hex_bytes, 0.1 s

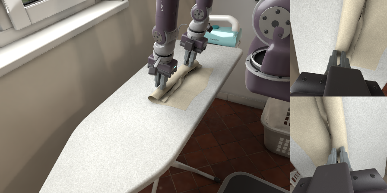R 122 515 894, -21 97 8, -78 -22 58, 12. L -4 517 754, -14 98 16, 79 21 -57, 12. Base. Camera 1445, -7 60 80, 99 12 0

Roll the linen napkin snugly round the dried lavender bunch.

8018037E3800800800DFB8017F5819800800800DEC800800800
